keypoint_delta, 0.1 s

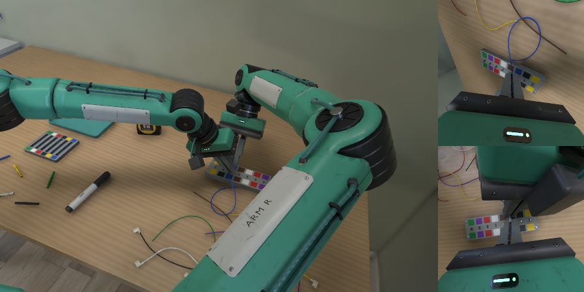R 68 525 526, -18 86 -47, -94 0 35, 4. L 55 524 498, 50 86 7, -83 45 31, 3. Camera 585, 4 67 74, 100 -5 0

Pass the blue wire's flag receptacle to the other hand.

R500500500496500502505500498 L500500500503498499496502502
